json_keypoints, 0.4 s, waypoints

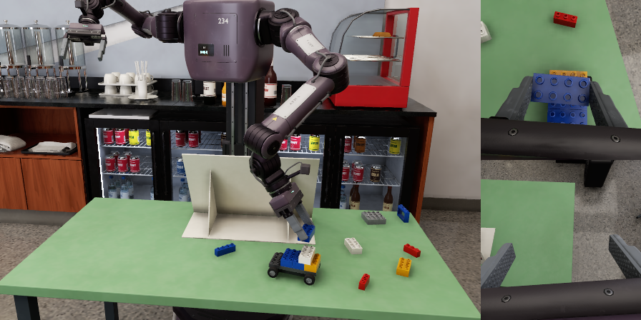R 345 -395 545, 60 28 -75, 46 -89 4, 110. L 432 435 126, -4 57 -82, 100 6 -1, 63. Base. Camera 1428 721 633, -86 -42 -29, -44 90 1
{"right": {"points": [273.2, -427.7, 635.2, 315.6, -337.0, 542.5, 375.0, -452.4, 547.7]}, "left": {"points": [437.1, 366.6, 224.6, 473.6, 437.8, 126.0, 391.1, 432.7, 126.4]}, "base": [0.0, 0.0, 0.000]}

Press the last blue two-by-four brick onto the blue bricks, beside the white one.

{"right": {"points": [273.2, -427.9, 635.0, 315.6, -337.2, 542.3, 375.1, -452.6, 547.7]}, "left": {"points": [456.7, 341.9, 204.5, 485.4, 413.9, 105.9, 413.5, 406.9, 106.4]}}
